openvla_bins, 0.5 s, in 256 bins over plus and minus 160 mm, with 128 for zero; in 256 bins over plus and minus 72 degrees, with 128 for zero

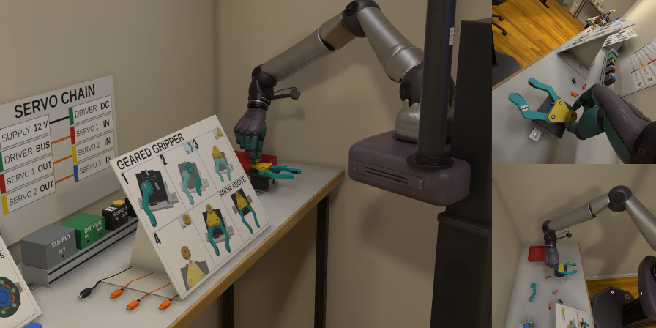R 27 -18 1940, 1 95 30, -38 28 -88, 9, tips 15 30 124, 15 63 125, 6 45 62, -10 43 56, -22 42 51. Base. Camera 650, -1 -95 -30

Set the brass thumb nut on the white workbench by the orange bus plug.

127 114 124 128 130 128 0 128 128 128 128 128 128 128 128 128 128 128 128 128 128 128 128 128 128
